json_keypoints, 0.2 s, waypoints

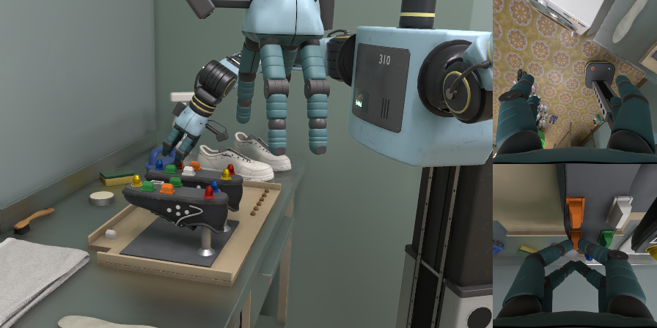R 467 -323 1083, 45 -23 -87, 45 89 0, 3, tips 18 -9 130, 19 11 130, -19 6 129, -19 -4 129. L 430 388 1312, 0 0 -100, 0 -100 0, 112, tips 19 66 131, 19 -66 131, -19 -66 131, -19 66 131. Base. Camera 574 853 1413, -23 -93 -28, -97 23 3
{"right": {"points": [413.8, -295.4, 1187.1, 462.1, -332.8, 1083.2, 472.5, -312.2, 1083.2], "thumb": [18.1, -8.6, 129.9], "index": [18.6, 10.7, 130.1], "middle": [-18.6, 5.6, 128.7], "ring": [-18.6, -4.3, 128.8]}, "left": {"points": [429.9, 388.3, 1431.7, 429.8, 322.3, 1311.7, 429.6, 454.0, 1311.6], "thumb": [18.6, 66.1, 131.0], "index": [18.6, -66.1, 131.0], "middle": [-18.6, -66.1, 131.0], "ring": [-18.6, 66.1, 131.0]}, "base": [0.0, 0.0, 0.000]}

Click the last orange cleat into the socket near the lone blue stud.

{"right": {"points": [412.8, -295.6, 1177.0, 461.5, -331.6, 1072.9, 470.5, -313.8, 1072.9], "thumb": [18.3, 20.8, 110.4], "index": [18.6, -31.6, 94.5], "middle": [-18.6, -30.7, 96.9], "ring": [-18.6, 32.1, 96.1]}, "left": {"points": [429.7, 388.3, 1431.7, 429.6, 322.4, 1311.7, 429.5, 454.1, 1311.7]}, "base": [-0.1, -0.1, 0.000]}
